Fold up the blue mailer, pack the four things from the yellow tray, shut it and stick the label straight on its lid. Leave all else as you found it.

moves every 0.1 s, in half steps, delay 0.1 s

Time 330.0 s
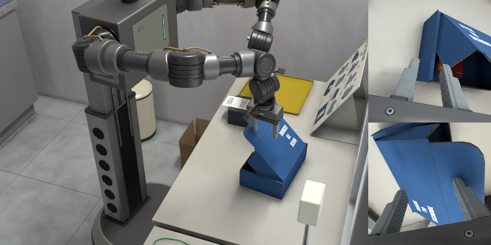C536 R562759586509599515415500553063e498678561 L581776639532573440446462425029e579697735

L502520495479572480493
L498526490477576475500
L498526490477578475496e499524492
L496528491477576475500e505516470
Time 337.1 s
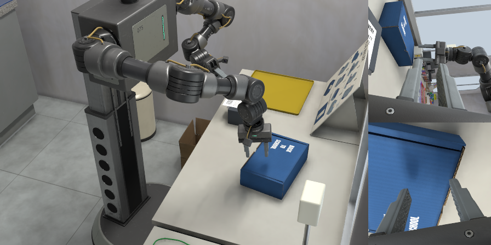C536 R557783586514599507401513506054e497689558 L535767686551500414475404485021e536739788

R523484471475414482500 L452542530487476520500e406558508
R523482471475412482493 L452554530489478520500e405548506
R521480472475414482500 L454560531490480519500e405540506
R521480472477414481492 L462560528490482517503e409532505
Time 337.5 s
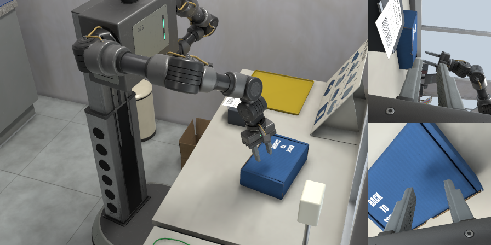C536 R562779580524597501420521444040e496681558 L526776693565502424492401491021e517750791

R521482472477414481500e479488476 L472556522491484515500e421526502
R525482471477412479493e477498470 L489548511494488511500e443518497
R523484471475412480500e476506469 L510540498497492508500e466512496
R523482471475414482493e476508469 L526532489e483508496
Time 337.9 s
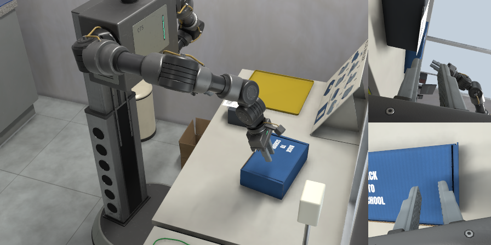C536 R567775574536593504471515405025e493678554 L521787697572504430502400496024e500756791

R524484473475414482500e478506472 L533530486e491506495
R520486479481430484500 L528522489e496504495
R509492490490464491500 L515510494
hold
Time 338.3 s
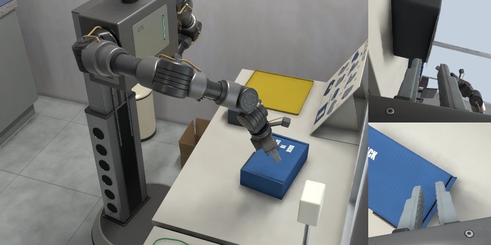C536 R571772569542590511525500403018e489678549 L527792694572505431503400497024e498757790

hold
hold
hold
R499500498
R498500496 L498498501
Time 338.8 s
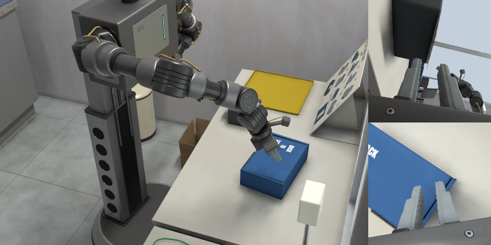C536 R571772569543590511525500403018e488678548 L527792694572505431504400496024e498757790

hold
hold
hold
L519500492e500500500
L534500484e502500499
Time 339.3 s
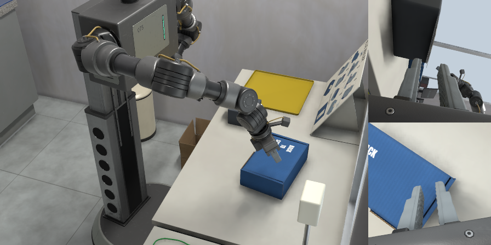C536 R571772569543590511525500403018e488678548 L527792695572505431503400496024e498757790

L540500482e509502496
L535500486500500500496
L532500487
R500500500 L528500489
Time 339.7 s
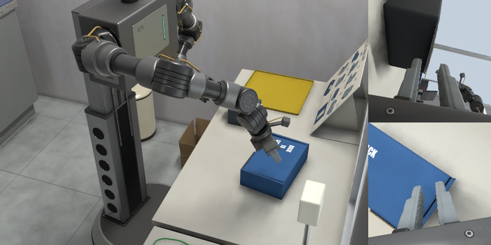C536 R571772569543590511525500403018e488678548 L534792691572505431503400496024e499757789

L519500492
hold
hold
L498500501501500502480
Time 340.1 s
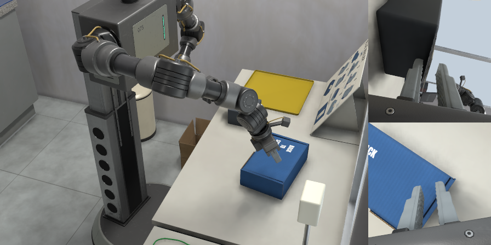C536 R571772569543590511525500403018e488678548 L538792690572505431503400496020e502758788

hold
L500500500500500500500
hold
hold
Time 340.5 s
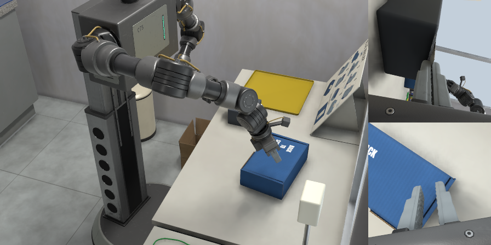C536 R571772569543590511525500403018e488678548 L538792690572505431504400497000e502758789

hold
L498500501
L491500504
L480498508
L472496511
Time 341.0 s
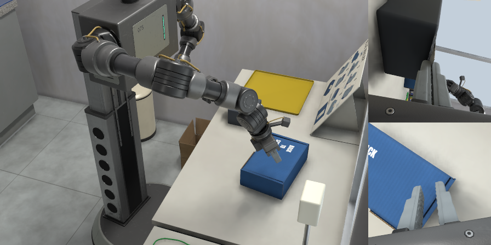C536 R571772569543590511525500403018e488678548 L538792690572505431504400497000e501758789

L472490511
L472472511
L472454511
L470444512
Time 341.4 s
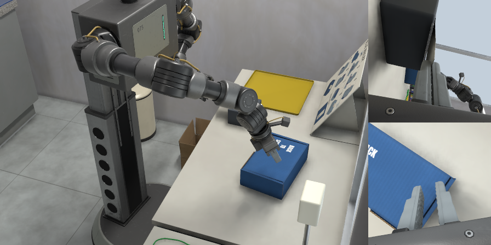C536 R571772569543590511525500403018e488678548 L532789692572505431504400496000e498756791

L472444511
L484464509
L493486503
L500498500
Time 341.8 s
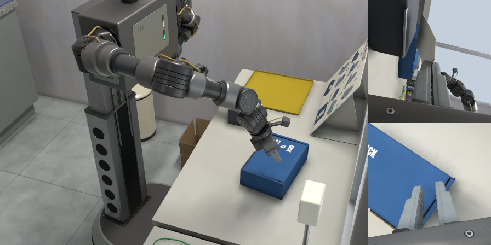C536 R571772569543590511525500403018e488678548 L527779695572506431504400496000e496752795

hold
hold
hold
L515500457500502500500
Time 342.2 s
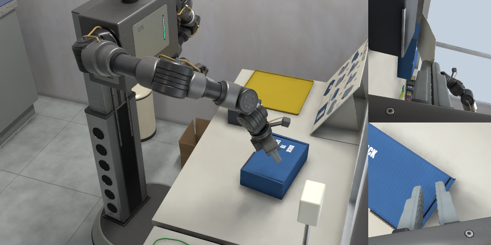C536 R571772569543590511525500403018e488678548 L527779695572505431504400496000e496752795

L531500416500504500500e519554447
L540500395e523568428
L540500395500504500500
L538500396500504500500
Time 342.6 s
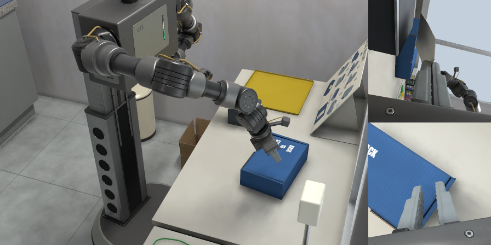C536 R571772569543590511525500403018e488678548 L532779681571505430504400496000e499761786

L537500399500504500500
L537500399500506500500
L539500398
L540500397501504502500
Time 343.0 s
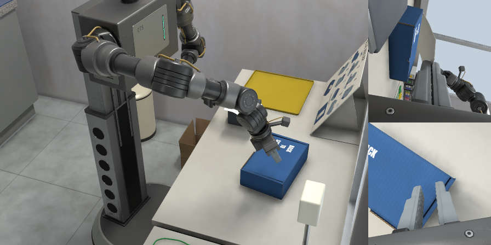C536 R571772569543590511525500403018e488678548 L540779659569504428503400497000e503772769

L540500395501504502500e540528406
L539500398502504499500
L537502399502504499500
L537502399501506502500
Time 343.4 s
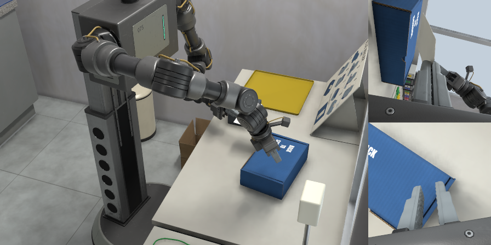C536 R571772569543590511525500403018e488678548 L548779638567505426503400496000e510778749

L537500401
L539500398500504500500
L539502398500504500500
L539500398500504500500
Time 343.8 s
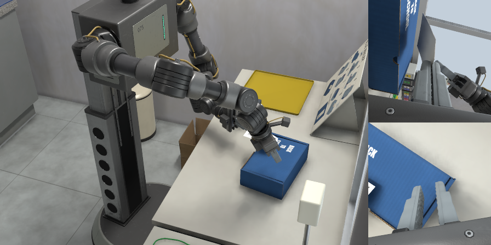C536 R571772569543590511525500403018e488678548 L555779616565505424503400496000e516780730

L535500406501504502500e532486418
L522500442
L508502482
hold
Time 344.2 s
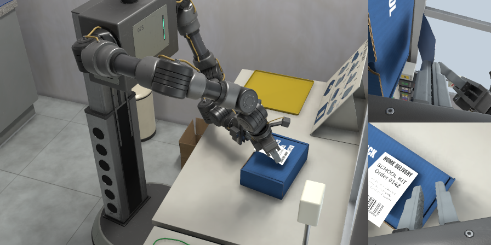C536 R571773569543590511525500403018e488678548 L562779597563505423503400496000e521778713

L500500504
hold
hold
hold
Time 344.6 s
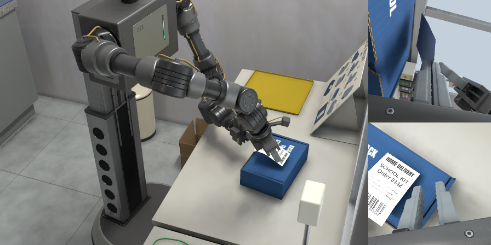C536 R571772569543590511525500403018e488678548 L562779598563505423504400496000e521778714

L500502500
hold
hold
hold
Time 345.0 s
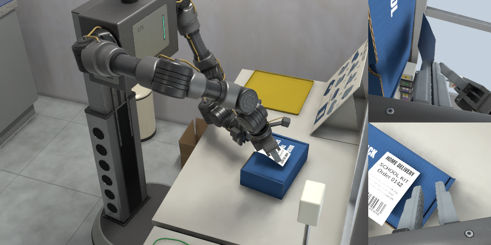C536 R571772569543590511525500403018e488678548 L563779598563505423504400496000e521778714

R518514529 L500512500
R539528558 L502522499
R550536575 L503528501
R546536572500502500500 L505528502500500500500
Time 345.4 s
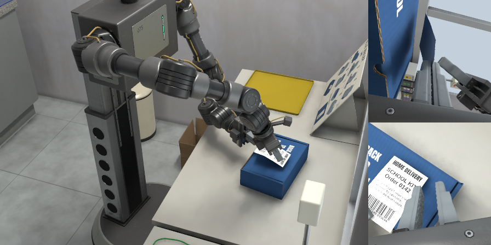C536 R574775574543590511525500403018e492681553 L562782597563505423504400496000e521778713

R532544552 L503530501
R518552527 L501526497
R506552509 L498516496
R501544502 L499506498
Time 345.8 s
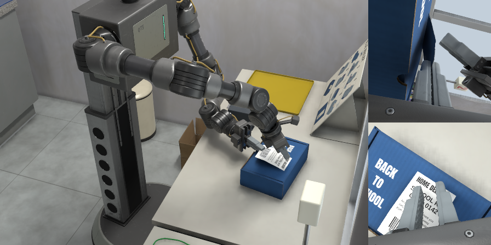C536 R582784586542590511525500403018e500690563 L563788598563505423504400496000e520779713

R501534502
R501524502
R500512500
L500498500500500500514
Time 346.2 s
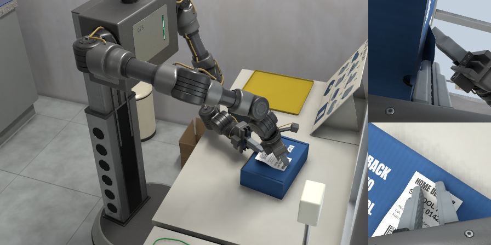C536 R582791586543590511524500403018e501695564 L563789597563505423504400496000e519779713

L500494500
L496490502
L480490510
R497508499 L469494524500500500503
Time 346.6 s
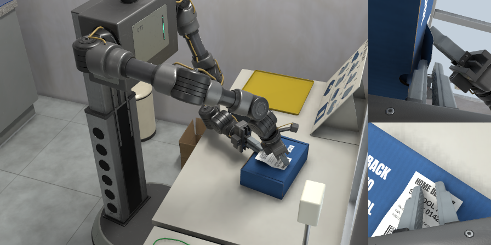C536 R582791586543590511525500403018e501695564 L563787597563506423504400496014e520779713

R497496499 L467492546
R494482502 L479486565500500500507
R477478513 L495480588
R460488523 L504476606499500498506e518488603
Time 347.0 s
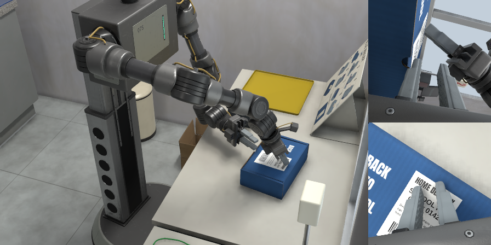C536 R582790586543590511524500403018e500694564 L557785606563506423504400496024e517780722

R460502523 L508474615e521478610
R471512518 L509476607e518474603
R485522510 L507484566
R494526502
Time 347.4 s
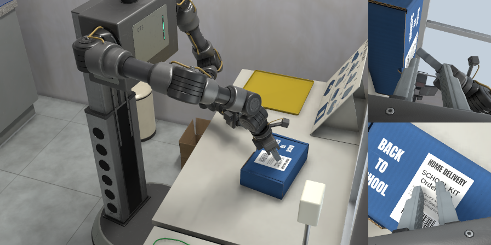C536 R574789590543590511524500403018e498692560 L558780629563506423503400496030e521776744

R501518497
R499510498
R499496498
R496482500
